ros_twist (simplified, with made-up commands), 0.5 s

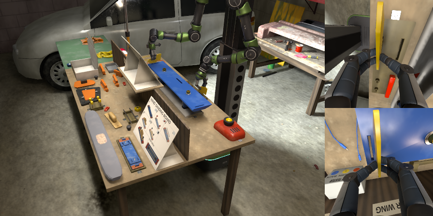R 457 -387 173, 0 14 -99, -1 99 14, 0, tips 0 -9 144, 12 7 146, -12 7 146. L 228 88 56, -10 0 -100, 100 0 -10, 0, tips 0 8 144, 12 -8 146, -12 -8 146. Base. Camera 1311 1787 1154, -33 -77 -54, -91 40 -1

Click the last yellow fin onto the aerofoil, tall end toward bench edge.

right_twist: {linear: {x: 0.000, y: 0.000, z: 0.000}, angular: {x: 0.00, y: 0.00, z: 0.00}}
right_gripper: {position: 0.000}
right_thumb: {thumb_x: 0.000, thumb_y: 0.000, thumb_z: 0.000}
right_index: {index_x: 0.000, index_y: 0.000, index_z: 0.000}
right_middle: {middle_x: 0.000, middle_y: 0.000, middle_z: 0.000}
left_twist: {linear: {x: 0.007, y: 0.011, z: 0.019}, angular: {x: 0.00, y: 0.00, z: 0.05}}
left_gripper: {position: 0.000}
left_thumb: {thumb_x: 0.000, thumb_y: 0.000, thumb_z: 0.000}
left_index: {index_x: 0.000, index_y: 0.000, index_z: 0.000}
left_middle: {middle_x: 0.000, middle_y: 0.000, middle_z: 0.000}
cmd_vel: {linear: {x: 0.000, y: 0.000}, angular: {z: 0.000}}
